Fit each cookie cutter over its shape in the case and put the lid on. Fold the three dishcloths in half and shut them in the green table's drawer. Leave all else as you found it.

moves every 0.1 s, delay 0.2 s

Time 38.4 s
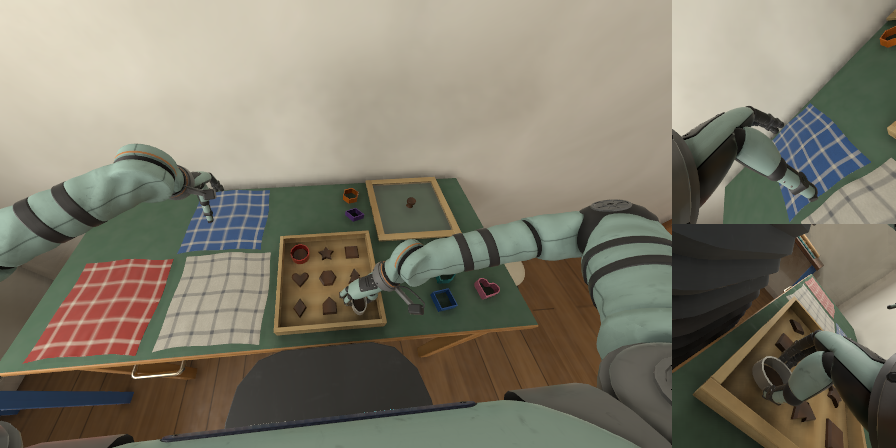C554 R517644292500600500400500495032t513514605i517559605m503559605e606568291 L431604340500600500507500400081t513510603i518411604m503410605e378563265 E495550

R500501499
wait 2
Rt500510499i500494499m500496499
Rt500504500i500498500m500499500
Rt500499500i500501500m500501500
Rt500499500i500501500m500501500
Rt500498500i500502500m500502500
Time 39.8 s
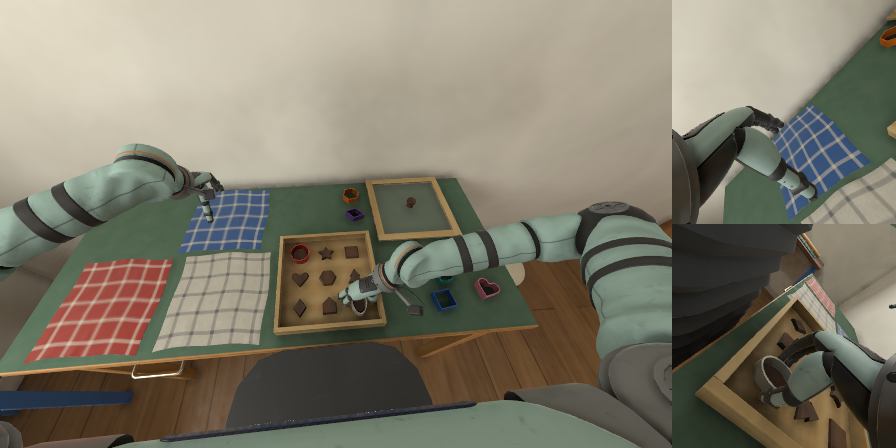C554 R517646292500600500400500495045t513509605i518568605m504568605e606569291 L431604340500600500507500400081t513510603i518411604m503410605e378563265 E495550

Rt500501500
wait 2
R500496499
R500492499
R500487499
R502484500t500497500i500503500m499503500
R508480506500502500500t500492500i500509500m499509500
R516477512500504500500t500487500i500513500m500513500
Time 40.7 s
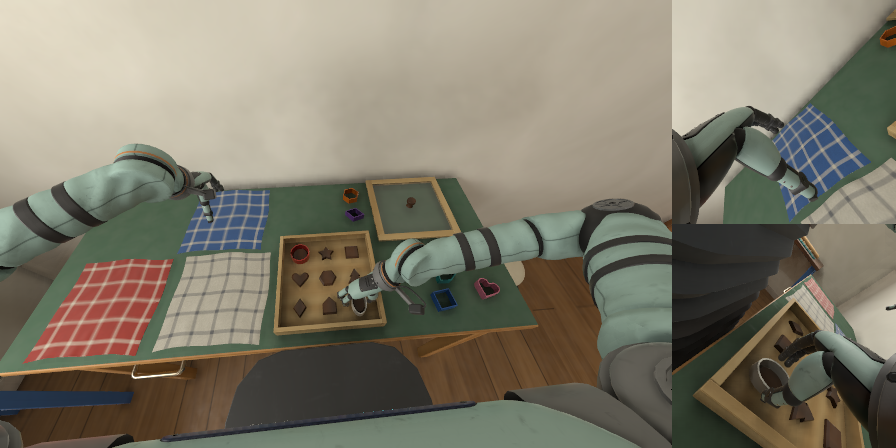C554 R517642292500600500400500495045t513510605i518568605m504568605e607566292 L431604340500600500507500400081t513510603i518411604m503410605e378563265 E495550

R524483519500508500500
R530491523500512500500
R533496526500515500500m500502500
R533500526500515500500
R534501527500515499500
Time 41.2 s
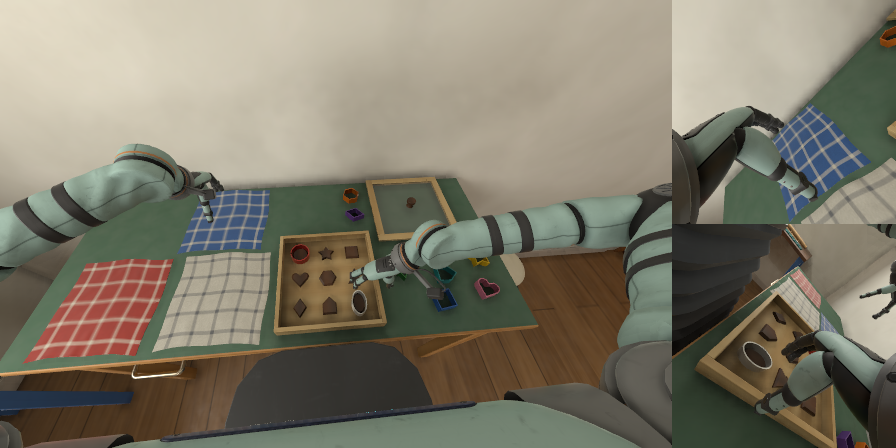C554 R530634302500600500401500510071t513497605i518581605m504581605e616554285 L431604340500600500507500400081t513510603i518411604m503410605e378563265 E495550

R532502526500514499500
R526507521501511500500
R519513515501507500500
R511517508
R505519503
